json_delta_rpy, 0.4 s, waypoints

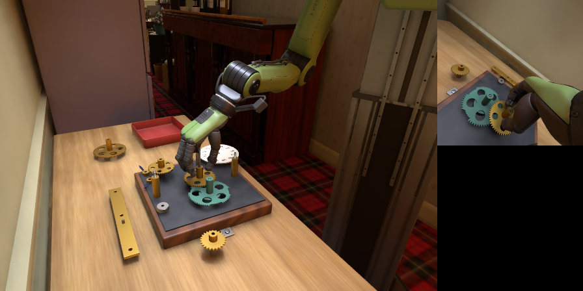R 456 -276 82, 5 -2 -100, 94 -33 5, 27, tips 15 26 124, 24 68 125, 6 68 125, -10 40 66. Base. Camera 864 145 430, -67 -59 -44, -67 74 1

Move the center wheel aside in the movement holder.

{"arm": {"position": {"x": -0.1, "y": 0.0, "z": 0.0}, "rotation": {"roll": -0.1, "pitch": 0.0, "yaw": -0.1}, "grip": 0.14, "thumb": {"thumb_x": 0.1, "thumb_y": 7.2, "thumb_z": 0.0}, "index": {"index_x": 0.0, "index_y": -8.4, "index_z": 0.1}, "middle": {"middle_x": 0.8, "middle_y": -8.4, "middle_z": 0.1}, "ring": {"ring_x": 0.0, "ring_y": 0.1, "ring_z": -0.1}}}
